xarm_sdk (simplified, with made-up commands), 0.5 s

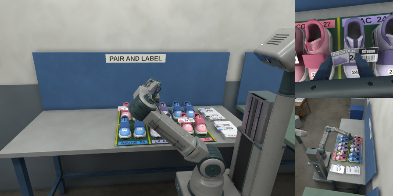R 276 -541 91, 8 -51 -86, -100 -4 -7, 48. Base. Camera 402 646 585, -9 -94 -34, -100 9 1
arm.set_servo_cartesian([276.5, -540.6, 90.5, -175.5, -30.9, -89.8])
arm.set_gripper_position(371)
base.move(0.0, 0.0, 0.0)

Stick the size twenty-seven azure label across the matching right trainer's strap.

arm.set_servo_cartesian([277.8, -540.7, 90.3, -175.5, -30.9, -89.8])
arm.set_gripper_position(510)
base.move(0.2, 0.0, 0.0)
